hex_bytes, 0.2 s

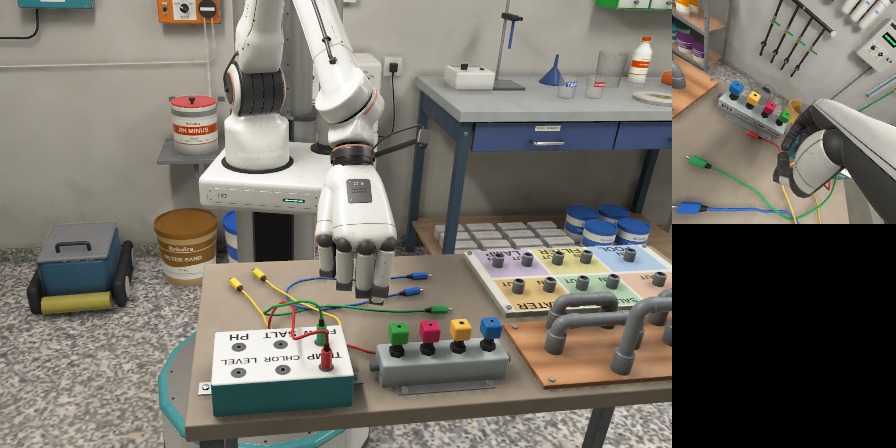R 68 472 735, 4 100 2, 6 2 -100, 0, tips 24 54 155, 26 79 157, 9 61 105, -14 57 94, -30 56 85. Base. Camera 547, 1 43 90, 100 -3 0

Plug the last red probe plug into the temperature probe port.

8547D680486B8679BCFFF800800800800800800800800800800800800800800800800800800
